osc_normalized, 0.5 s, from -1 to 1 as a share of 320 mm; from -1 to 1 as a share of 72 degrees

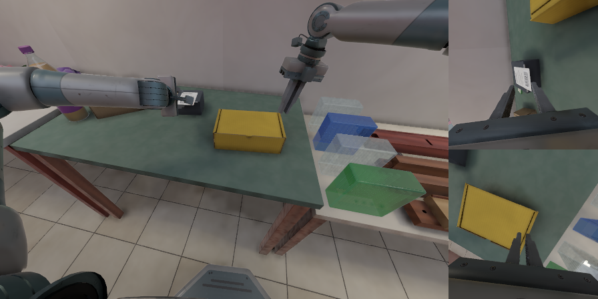R 672 -162 150, -2 15 -99, 21 -97 -15, 12. L 740 259 134, 86 7 -51, -51 -5 -86, 47. Base. Head 6 46. Camera 136 9 469, 69 7 -72, 10 -100 0

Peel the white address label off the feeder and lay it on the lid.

[0.034, -0.022, 0.006, 0.011, 0.009, -0.122, 0.81, 0.012, 0.000, -0.054, 0.001, -0.086, -0.009, 0.26, 0.000, 0.000, 0.000, 0.000, 0.000]
